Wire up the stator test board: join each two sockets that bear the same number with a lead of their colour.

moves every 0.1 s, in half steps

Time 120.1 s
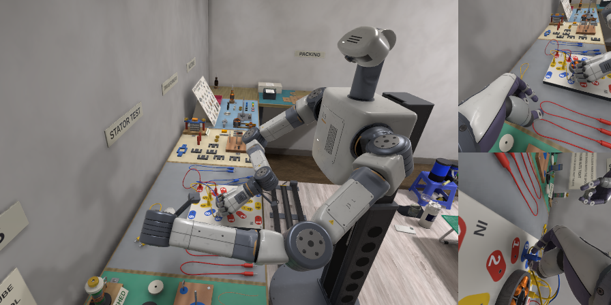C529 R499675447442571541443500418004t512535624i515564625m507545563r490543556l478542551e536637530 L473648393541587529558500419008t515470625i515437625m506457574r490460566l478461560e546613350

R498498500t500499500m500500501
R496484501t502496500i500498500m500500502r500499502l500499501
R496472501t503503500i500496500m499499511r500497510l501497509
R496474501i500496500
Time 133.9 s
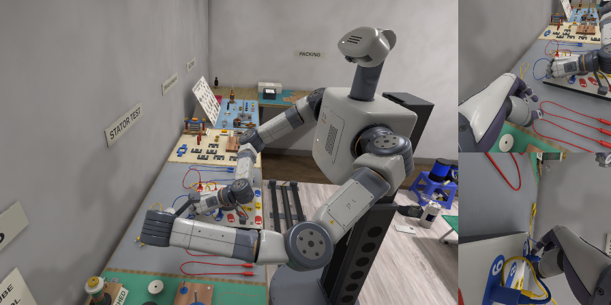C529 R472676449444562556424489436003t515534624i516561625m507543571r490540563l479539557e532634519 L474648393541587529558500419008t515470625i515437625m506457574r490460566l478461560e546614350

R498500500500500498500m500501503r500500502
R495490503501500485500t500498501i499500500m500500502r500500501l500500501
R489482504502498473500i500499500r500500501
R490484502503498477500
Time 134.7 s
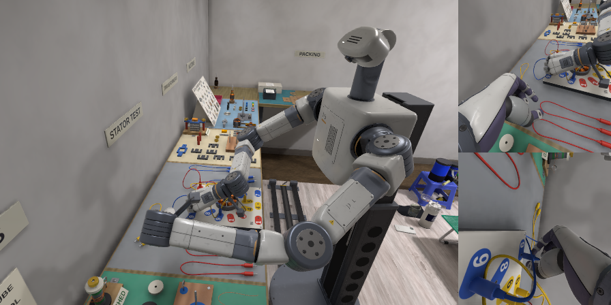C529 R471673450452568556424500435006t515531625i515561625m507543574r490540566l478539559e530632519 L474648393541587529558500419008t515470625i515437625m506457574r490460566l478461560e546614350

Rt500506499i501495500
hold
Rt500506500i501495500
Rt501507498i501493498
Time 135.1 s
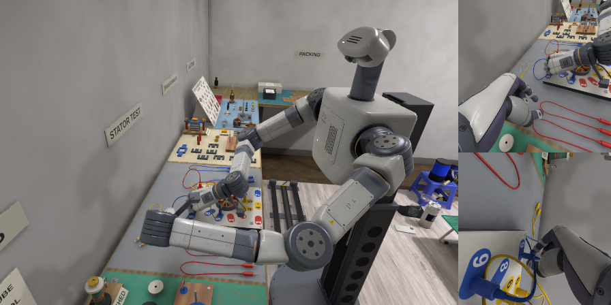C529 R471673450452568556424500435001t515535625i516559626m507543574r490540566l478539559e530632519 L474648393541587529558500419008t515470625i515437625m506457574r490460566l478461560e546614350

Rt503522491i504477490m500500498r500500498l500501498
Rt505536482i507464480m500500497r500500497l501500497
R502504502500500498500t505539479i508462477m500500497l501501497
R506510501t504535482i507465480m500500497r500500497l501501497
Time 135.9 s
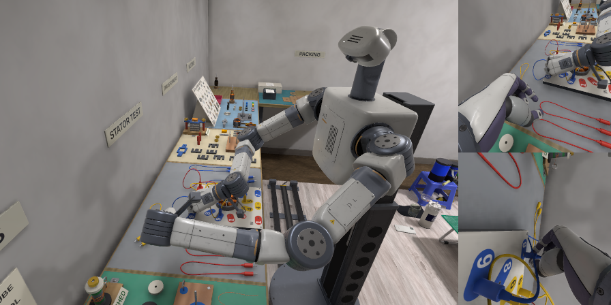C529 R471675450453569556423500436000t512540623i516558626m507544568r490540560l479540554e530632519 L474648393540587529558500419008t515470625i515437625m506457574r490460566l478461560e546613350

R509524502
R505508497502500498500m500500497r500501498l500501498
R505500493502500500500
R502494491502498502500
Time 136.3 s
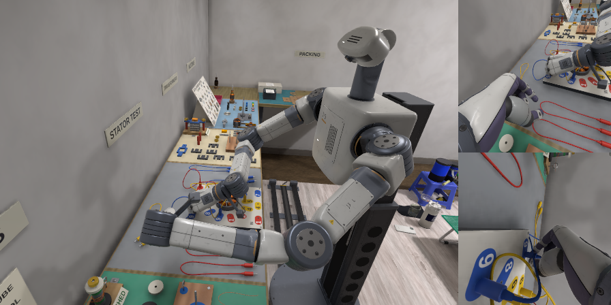C529 R471675451453568556423500436000t513540623i516558626m507544564r490541557l478541552e530632520 L474648393541587529558500419008t515470625i515437625m506457574r490460566l478461560e546614350

R503496493502498500500m500501498r500501499l500501499
R505504495
R507506494500500498500t506531484i508464480m500501500
R504498491t504516493i504479490m499501503r500500503l501499503
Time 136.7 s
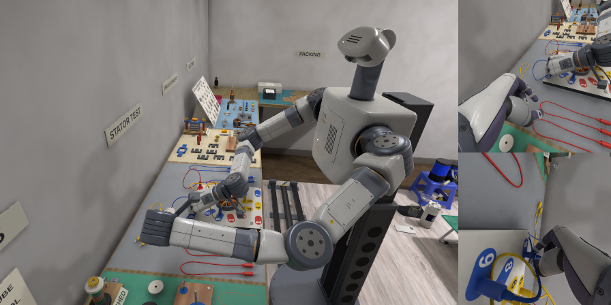C529 R471675451453568556423500436000t513540623i516558626m507545563r490542557l478542551e530632520 L474648393541587529558500418008t515470625i515437625m506457574r490460566l478461560e546613350

R504494491500498500500t502498500i500498498m500497506r500499508l501497505
Rt502491502i500505500m500499506l500498504
Rt501491501i499506500
Rt502492501m500500502l500500502
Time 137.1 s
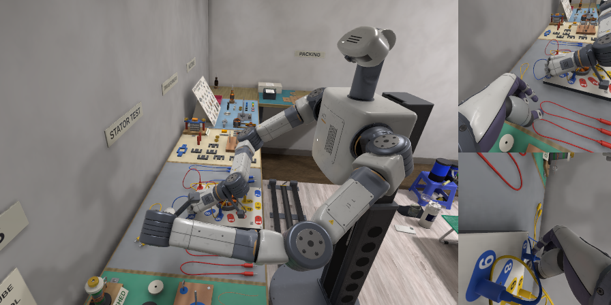C529 R472675449452568556424500435005t515533624i516562625m507544570r490541564l478540556e530632519 L473648393541587529558500419008t515470625i515437625m506457574r490460566l478461560e546613350

R500498498t501496500m499500502r500500502
Ri500499500m499500502
Ri500499500m500500502l500500502
Rt500501500m500500502
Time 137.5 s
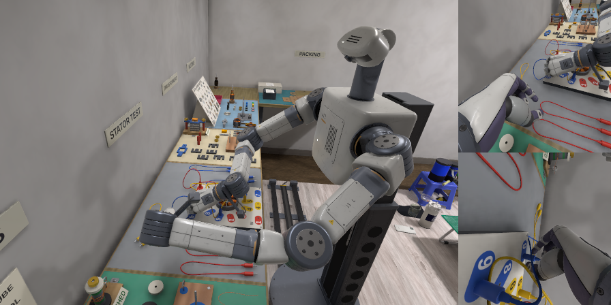C529 R471675449452568556424500435009t515529624i515563625m506543572r490541566l478539558e530632519 L473648393541587529558500419008t515470625i515437625m506457574r490460566l478461560e546613350

R502498498m500500502l500500502
R510488490m500500502
R518474480500500498500
R524448477498494490500t499501500
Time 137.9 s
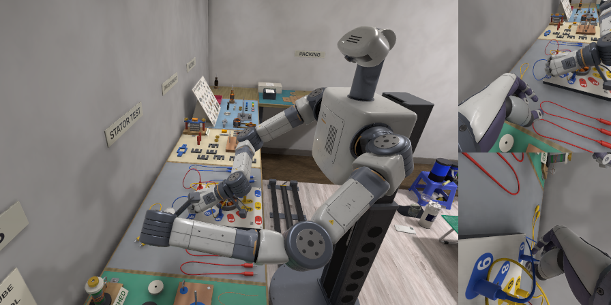C529 R473673448452568556424500435008t515530624i515563625m506543574r490541566l478539559e530632518 L473648393541587529558500419008t515470625i515437625m506457574r490460566l478461560e546613350

R523424481496488480500e479468507
R521396502491480467500e473450536
R524384528487474456500e476442560
R542400563485470450500
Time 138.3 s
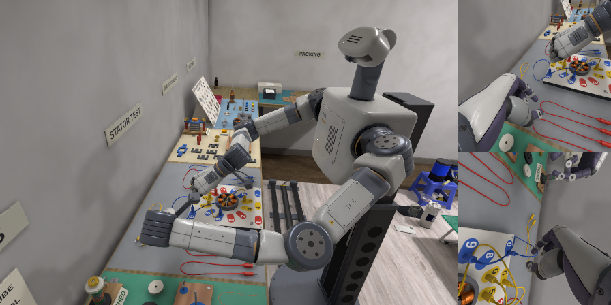C529 R479652448463582544436512424007t515531624i515563625m506543574r490541566l478539559e525623524 L473648393541587529558500419008t515470625i515437625m506457574r490460566l478461560e546613350

R563436593485468448500
R577468611485468448500
R578488616485470446500
R580498616485470446500
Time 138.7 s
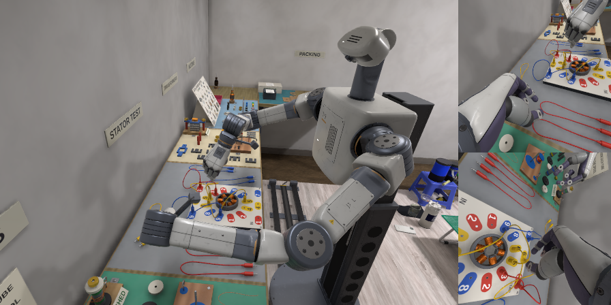C529 R494647468485594530459522411007t515531624i515563625m506543574r490541566l478539559e531619547 L474648393541587529558500419008t515470625i515437625m506457574r490460566l478461560e546613350

R580500618485468446500
R580500616485468446500
R580502616485468446500
R579508614485470446500
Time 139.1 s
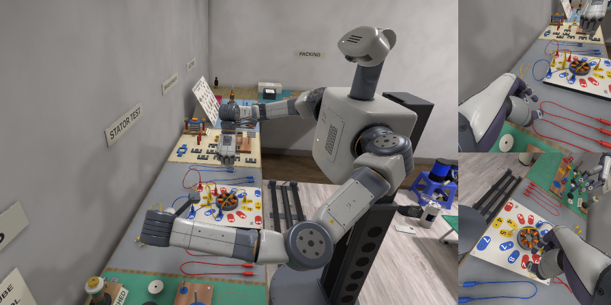C529 R511647490513597519488521403007t515531624i515563625m506543574r490541566l478539559e546616568 L474648393541587529558500419008t515470625i515437625m506457574r490460566l478461560e546613350

R577520611485470446500
R570550600486470446500
R561582585486468446500
R545608558485470448500
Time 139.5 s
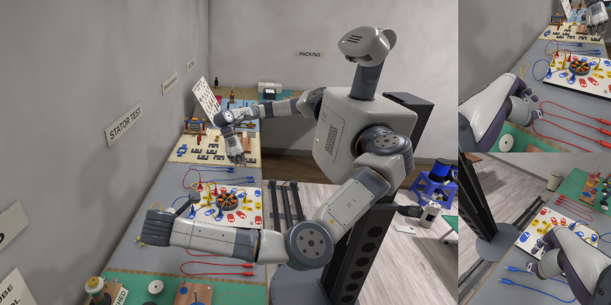C529 R525657508542589516514511402007t515531624i515563625m506543574r490541566l478539559e557615578 L474648393540587529558500419008t515470625i515437625m506457574r490460566l478461560e546613350

R531620539486472452500
R519608521490478463500
R515584511495486478500
R509548504498494492500
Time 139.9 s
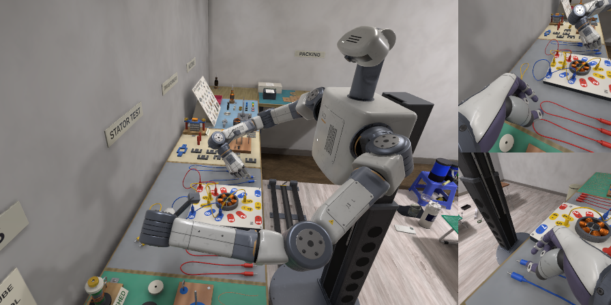C529 R530676512559579517528500404007t515531624i515563625m506543574r490541566l478539559e557625571 L473648393541587529558500419008t515470625i515437625m506457574r490460566l478461560e546613350

hold
hold
R498500500502500500500
hold
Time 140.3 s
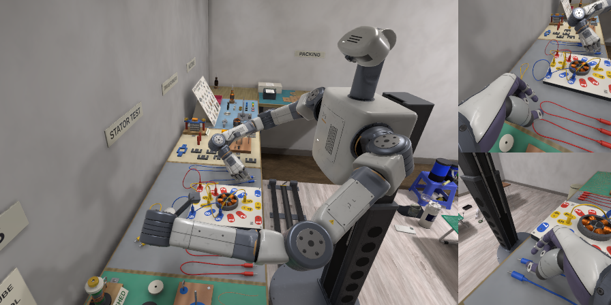C529 R530677512559579517528500404007t515531624i515563625m506543574r490541566l478539559e557626571 L474648393541587529558500419008t515470625i515437625m506457574r490460566l478461560e546613350

hold
hold
R511516506500502500500
R522532508
R522538510500502500500
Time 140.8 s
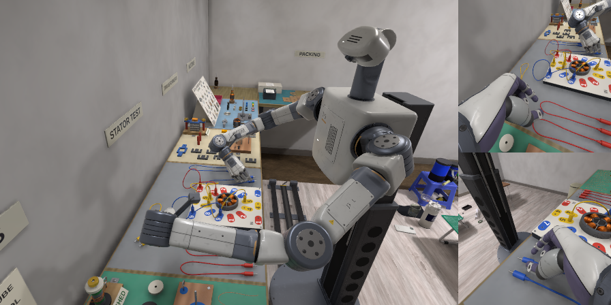C529 R532680513559579517527500404007t515531624i515563625m506543574r490541566l478539559e558627571 L473648393541587529558500419008t515470625i515437625m506457574r490460566l478461560e546613350

R513530505t500505500i500495500
R504520501
R502512500i501495500
Rt500505500i501494500
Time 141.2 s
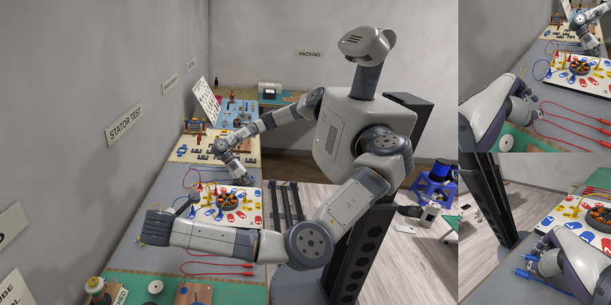C529 R533684513559579517527500404003t516534625i516559626m506543574r490541566l478539559e560628571 L474648393541587529558500419008t515470625i515437625m506457574r490460566l478461560e546613350

Rt499501500i500498500
Rt499508497i501493497m500500499r500500499l501500499
Rt500514495i502487495m500500497r500500497l501500497
Rt500518493i503484493
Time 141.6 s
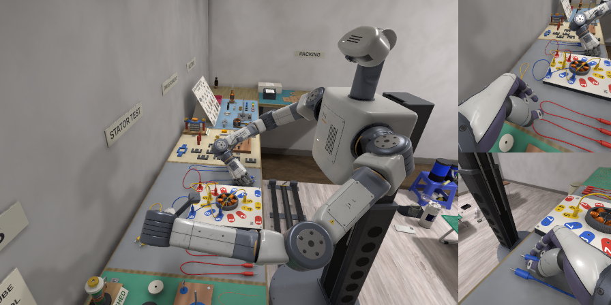C529 R533684513559579517527500404001t517535624i516557625m506543573r490541565l479539558e560628571 L474648393541587529558500419008t515470625i515437625m506457574r490460566l478461560e546613350

R502496500498500502500m500500497r500500497
R502478500497500505500t500517494i503484494m500500497r500500497l500500498
R502454498491496516500t500514495i501487495m500500497l500500498e510468529
R502436498483492534500t501509497i500492497m500500497r499500497l501501498
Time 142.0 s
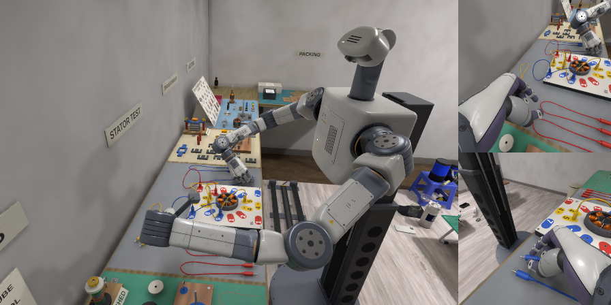C529 R533680513556582515528499404000t515536624i517557625m507543569r491540561l479539555e561625574 L473648393541587529558500419008t515470625i515437625m506457574r490460566l478461560e546613350

R504428497475490548500t502508498m500500497r499500497l501501498
R503428493470488553500t502510497i501491497m500500497l500501498
R495432485470488553500t502512496i502489496m500500497r500501497l500500498
R487442476470488551500t502514496i502487496m500500497l500500498
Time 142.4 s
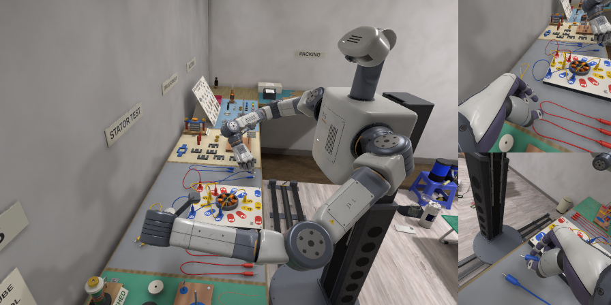C529 R532667511524597503537493407000t515535624i516557625m507544566r490541558l479541553e569615584 L474648393541587529558500419008t515470625i515437625m506457574r490460566l478461560e546613350

R481452467470488553500t502515495i502486495l500501498
R477464460470488553500t503517494i503484494m500501498r500501499
R472476455470488553500r500501499
R470486453470488553500m500501499
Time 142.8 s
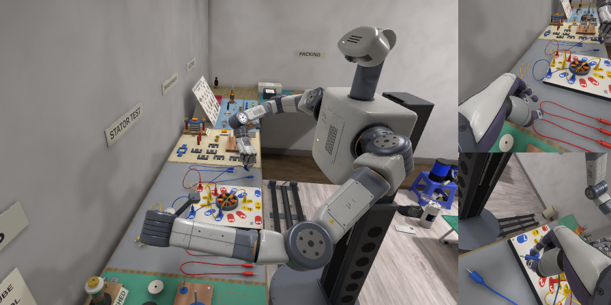C529 R526659503489598484547491412000t516536624i517557625m507545563r490542557l478541551e574610587 L474648393541587529558500419008t515470625i515437625m506457574r490460566l478461560e546613350

R467494452472488553500r500501499
R467500452472488553500t502514495i502486494
R467510450471486555500t502512496i501488495
R468524456471488555500t502514495i501487495
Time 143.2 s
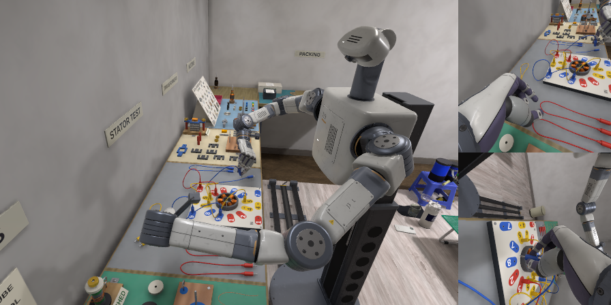C529 R519658492458583464558494419000t516536624i517557625m507545563r490543556l478542551e577613587 L473648393541587529558500419008t515470625i515437625m506457574r490460566l478461560e546613350

R474538463472488551500t502516494i502485494
R481554475475490546500t502514495i502487495
R487556486481492535500t501509497i501492497
R492550491t501507498i501493498e515534485
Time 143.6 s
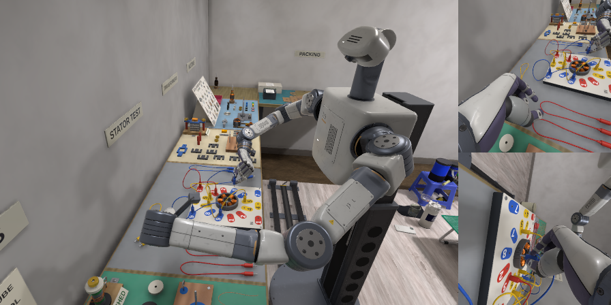C529 R514667486439560448564499423000t516536624i516557625m507545563r490543556l478542551e583623584 L473648393541587529558500419008t515470625i515437625m506457574r490460566l478461560e546613350

R495532495497498507500
R497516496
Rm500500501r499500500
R500500500
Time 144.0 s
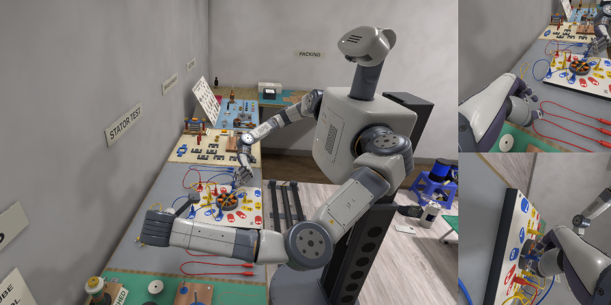C529 R513671485437557447565500424001t517535624i516558625m507545563r490543556l478542551e583625583 L474648393541587529558500419008t515470625i515437625m506457574r490460566l478461560e546613350

hold
hold
R500506498505500497500
R500510498507500496500
R500512498507500496500
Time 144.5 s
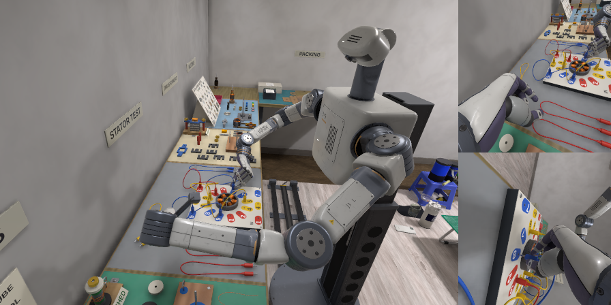C529 R513672485438560449565501424001t517535624i516558625m507545564r489543556l478542551e582625583 L474648393541587529558500419008t515470625i515437625m506457574r490460566l478461560e546613350

R500512500
R500510500
R500508500
R500506500
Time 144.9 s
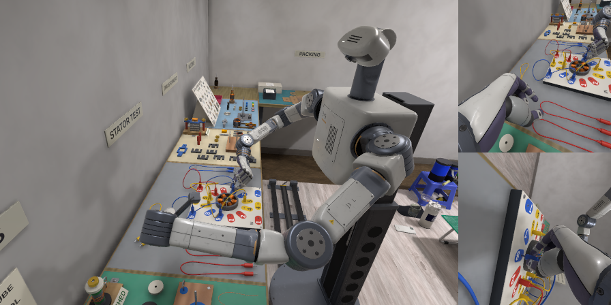C529 R513674485439560449565502424001t516535624i516558625m507545564r489543556l478542551e582626582 L474648393541587529558500419008t515470625i515437625m506457574r490460566l478461560e546613350

R500506500
R498506500
R498506500t502509498i502491497
R498508500t502511497i502489496m500500499
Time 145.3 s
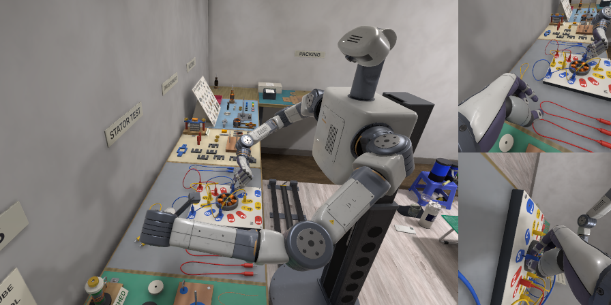C529 R513674485439560449565502424001t516536624i516558625m507545564r489543556l478542551e582626582 L474648393541587529558500419008t515470625i515437625m506457574r490460566l478461560e546613350

Rt502512496i502487495
R498508500t502514495i502486495
Rt502511496i502489496
Rt501504499i501496499
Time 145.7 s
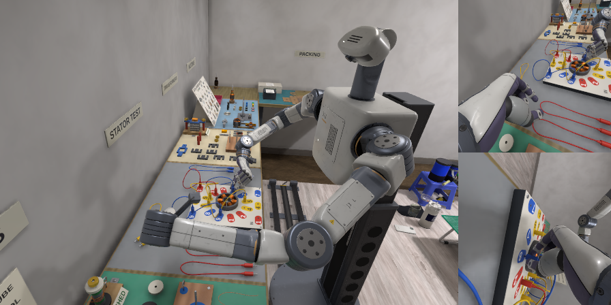C529 R513675485439560449565502424000t516536624i516557625m507545563r489543556l478542551e582627581 L474648393541587529558500419008t515470625i515437625m506457574r490460566l478461560e546613350

Rt500499500i500501500
Rt501496500i500503500
Rt501497500
R500502500
